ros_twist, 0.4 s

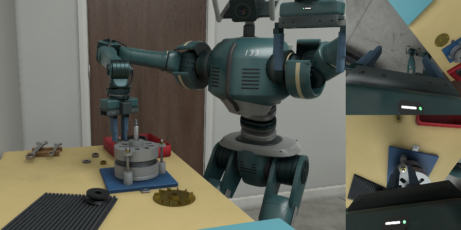R 414 -231 118, 1 0 -100, -99 17 -1, 23. L 455 352 356, 0 0 -100, 0 -100 0, 110. Base. Camera 1206 612 381, -77 -61 -17, -62 78 1

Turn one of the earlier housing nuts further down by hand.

right_twist: {linear: {x: 0.000, y: 0.000, z: 0.037}, angular: {x: 0.00, y: 0.00, z: 0.21}}
right_gripper: {position: 0.023}
left_twist: {linear: {x: 0.000, y: 0.000, z: 0.000}, angular: {x: 0.00, y: 0.00, z: 0.00}}
left_gripper: {position: 0.110}
cmd_vel: {linear: {x: 0.000, y: 0.000}, angular: {z: 0.000}}
